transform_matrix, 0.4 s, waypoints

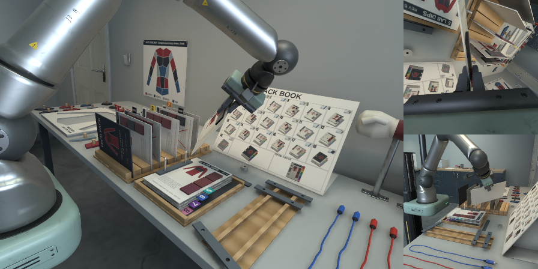R 541 -105 204, 7 69 -72, -52 64 56, 6. Camera 12 -493 349, 71 62 -33, 68 -73 8
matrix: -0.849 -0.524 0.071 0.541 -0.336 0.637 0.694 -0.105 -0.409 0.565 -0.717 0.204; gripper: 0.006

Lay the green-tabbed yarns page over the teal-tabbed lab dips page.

matrix: -0.978 -0.176 0.114 0.467 0.033 0.407 0.913 -0.146 -0.207 0.896 -0.392 0.158; gripper: 0.000
